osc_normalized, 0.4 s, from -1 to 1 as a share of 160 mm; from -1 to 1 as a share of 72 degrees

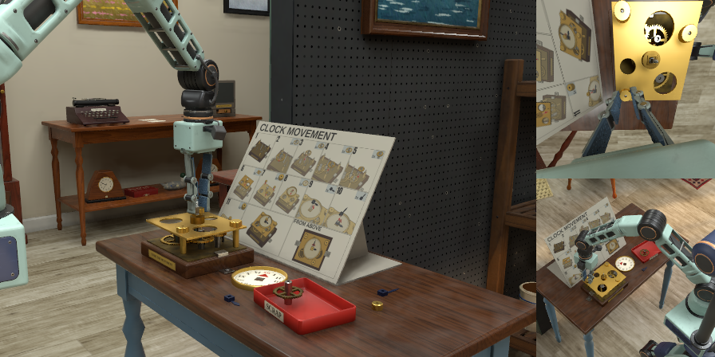R 525 257 99, -1 2 -100, -95 -33 0, 23. Base. Camera -32 -847 395, 55 81 -19, 83 -56 1

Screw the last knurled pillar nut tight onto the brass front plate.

[-0.005, -0.007, -0.001, -0.002, 0.005, -0.029, 0.72, 0.000, 0.000, 0.000]
